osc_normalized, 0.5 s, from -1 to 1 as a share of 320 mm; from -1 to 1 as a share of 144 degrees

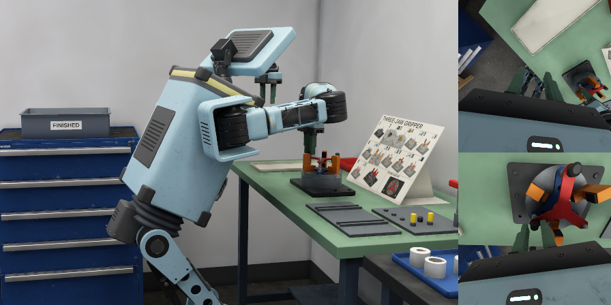R 486 38 139, 0 0 -100, 12 -99 0, 24. L 455 359 306, 0 0 -100, 49 -87 0, 38. Base. Camera -570 -1829 487, 36 92 -17, 93 -36 1

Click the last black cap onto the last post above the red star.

[0.023, -0.172, 0.103, -0.001, 0.000, -0.048, 0.45, 0.000, 0.000, 0.000, 0.000, 0.000, 0.000, 0.30, 0.000, 0.000, 0.000]
